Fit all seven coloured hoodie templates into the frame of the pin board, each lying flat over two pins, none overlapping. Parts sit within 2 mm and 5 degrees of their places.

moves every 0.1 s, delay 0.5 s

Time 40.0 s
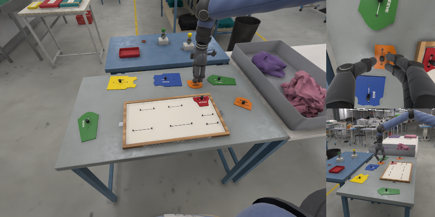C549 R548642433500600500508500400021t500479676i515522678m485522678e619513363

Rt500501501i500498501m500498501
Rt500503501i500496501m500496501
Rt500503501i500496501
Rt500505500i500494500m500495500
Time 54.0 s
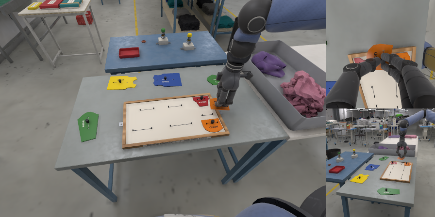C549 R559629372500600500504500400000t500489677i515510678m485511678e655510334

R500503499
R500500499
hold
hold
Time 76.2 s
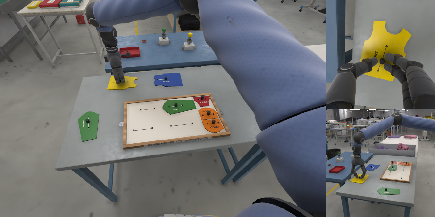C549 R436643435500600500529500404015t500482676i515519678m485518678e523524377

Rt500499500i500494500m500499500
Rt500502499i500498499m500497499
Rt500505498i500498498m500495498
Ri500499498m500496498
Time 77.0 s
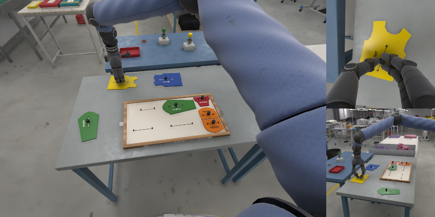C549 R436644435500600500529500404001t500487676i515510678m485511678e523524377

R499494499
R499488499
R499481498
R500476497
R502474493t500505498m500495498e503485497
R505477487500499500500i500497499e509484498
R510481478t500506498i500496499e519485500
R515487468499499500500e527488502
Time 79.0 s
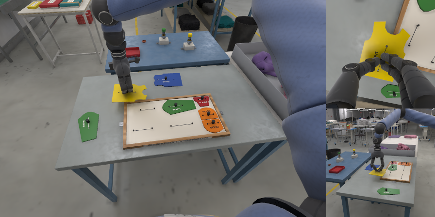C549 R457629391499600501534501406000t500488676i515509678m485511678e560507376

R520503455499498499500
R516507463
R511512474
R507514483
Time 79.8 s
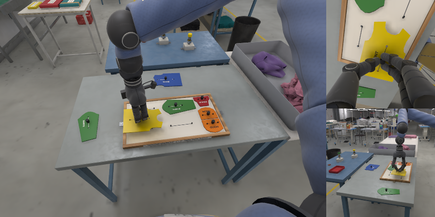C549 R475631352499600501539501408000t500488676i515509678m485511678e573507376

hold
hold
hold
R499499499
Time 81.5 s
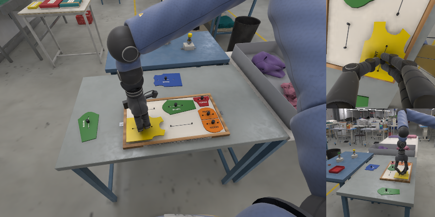C549 R476638349504600498539496408000t500488676i515509678m485511678e568510377

R499503499
hold
R499499499
hold
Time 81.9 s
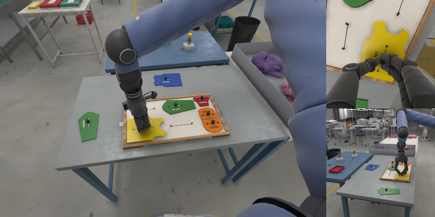C549 R476640349505600498539496408000t500488676i515509678m485511678e566511378

hold
hold
hold
hold
Rt500505498
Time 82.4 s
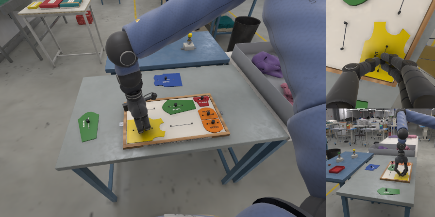C549 R476641349505600498539496408000t500488676i515509678m485511678e566512378

Rt500502499i500499499m500497499
Rt500497500i500504500m500502500
Rt500494500i500508500m500506500
Rt500493500i500508500m500506500
Rt500495500i500507500m500506500
Rt500498500i500503500m500503500
Rm500501500
Ri500499500m500499500
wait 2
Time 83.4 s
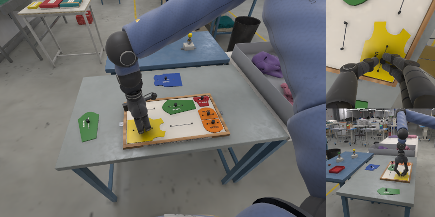C549 R476641349505600498539496408013t500481676i515517678m485517678e566512378

R500494499t500493500i500507500m500507500
R500489499
R499483499
R498481498500499500500
R494482499500495500500
R487486501499489500500
R477493503499481501500
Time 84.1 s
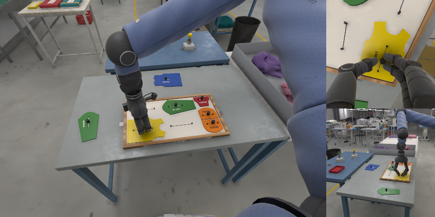C549 R477640349505600498539496408021t500477676i515520678m485521678e567510377

R467497504499474501500e473496500
R457499505499472501500e462495499
R449499506500471502500e457496498
R447499506500471502500e457498498
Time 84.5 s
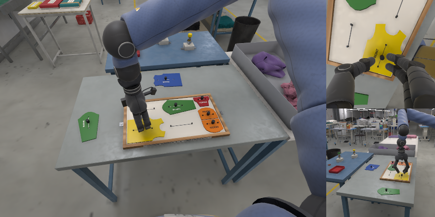C549 R475633350505600498544496410028t500474676i515524678m485525678e566506376

R447499506500472502500e455499496
R447499507500472502500e455499494
R447499507500471502500e456498492
R447499507501471502500e456498490
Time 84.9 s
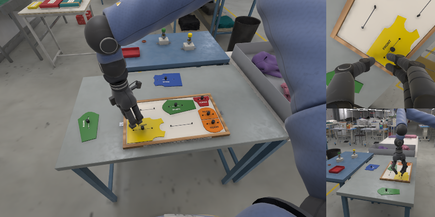C549 R459631352504600498574495433028t500474676i515525678m485525678e550503375

R448500506501472502500e456498488
R454502505501472502500e463499489
R463504504501473502500e469500490
R474506503501478502500e478501493
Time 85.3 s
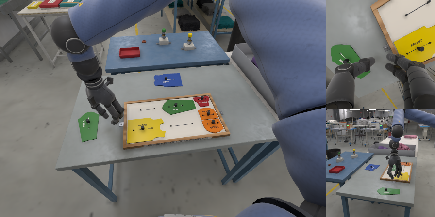C549 R437632355503600498595496470028t500474676i515525678m485525678e530502372

R484508502500484502500e486503496
R492507501500492501500e495505500
R498505500
R500502499
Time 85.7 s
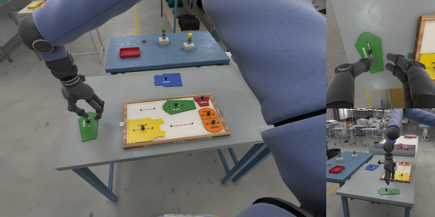C549 R417632358502600499599498512028t500474676i515525678m485525678e512501367

hold
hold
R500504499500500501500t500502500i500498500m500498500
R500509500t500503499m500498499
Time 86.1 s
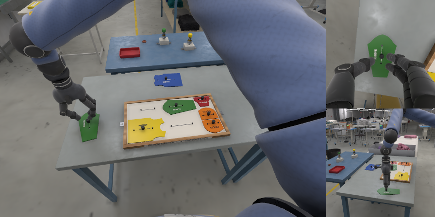C549 R410636359501600499595499531028t500474676i515525678m485525678e508502365

R500512500t500503500i500498500m500497500
R500513499501500500500t500501500
R501512499t500504499i500497499m500497499
R500508499t500499500i500501500m500499500
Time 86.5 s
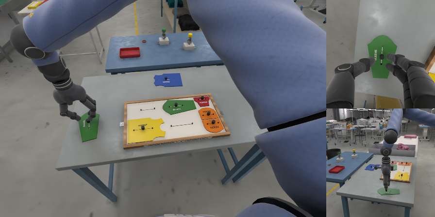C549 R410637359500600500595500531028t500474676i515524678m485525678e508503366

R500503499t500502500i500499500m500498500
R500500499t500501501i500498501
Rt500501500i500499500m500499500
Rt500504499i500497499m500497499
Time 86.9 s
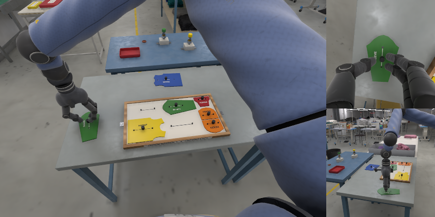C549 R411643359500600500595500531022t500477676i515522678m485521678e507506367

Rt500504500i500495500m500496500
Ri500496501
Rt500503501i500497501m500497501
Rt500504500i500495500m500496500
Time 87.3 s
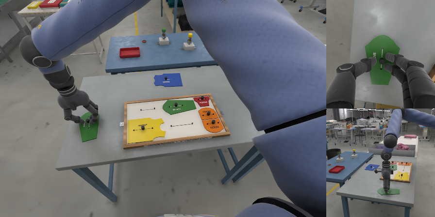C549 R411644359500600500595500531019t500479676i515521678m485520678e507507367

Rt500504500i500495500m500495500
Rt500505500i500495500m500495500
Rt500504500i500495500m500495500
Rt500499500i500494500m500495500
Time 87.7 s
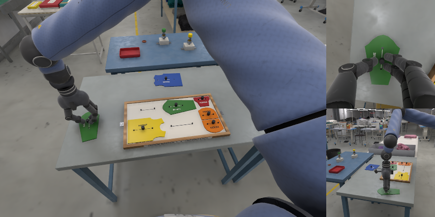C549 R411644359500600500595500531012t500482676i515517678m485516678e507507367

Rt500502499i500498499m500499499
Rt500505498i500497498m500497498
Rt500508497i500496497m500497498
hold
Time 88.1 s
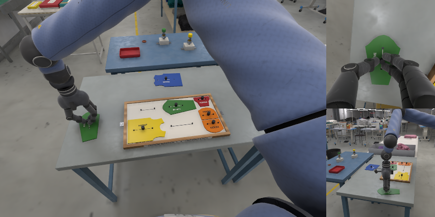C549 R411644359500600500595500531003t500487677i515512679m485512678e507507367

hold
R500494499
R500488499
R500481499
R501477499500501500500
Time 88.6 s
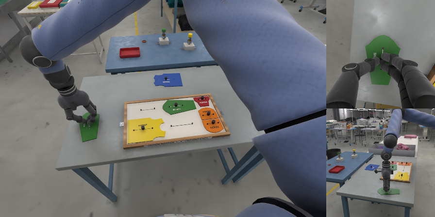C549 R411644359500600500595500531000t500488676i515510678m485510678e507507367

R505475501500505500500
R510477502500512500500
R520482505500520500500
R529487507500526500500
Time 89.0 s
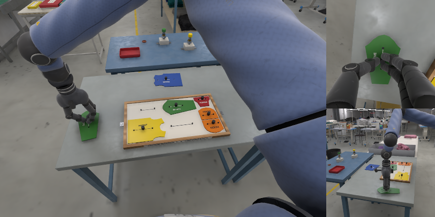C549 R411640359500600500595500531000t500488676i515510678m485510678e508504366

R538492510500529500500e539502512
R544497512499529500500e544505513
R547499512499529500500e548508513
R548499512500530499500e547508511
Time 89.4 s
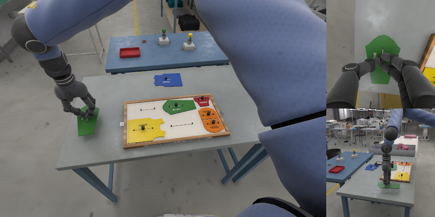C549 R415631361499600501599500514000t500488676i515510678m485510678e515500368

R547499512500530499500e546507508
R546499512500529499500
R546499512500529499500
R546498512500529500500
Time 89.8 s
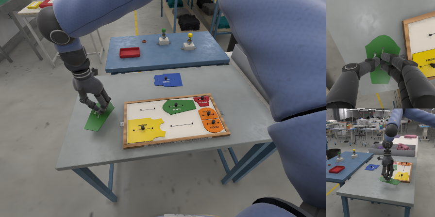C549 R433629366499600500596501472000t500488676i515510678m485510678e534502373

R546498512500529500500e548507501
R546499512499529499500e545506499
R539503511499529499500e539509499
R532508508500528499500e532514500
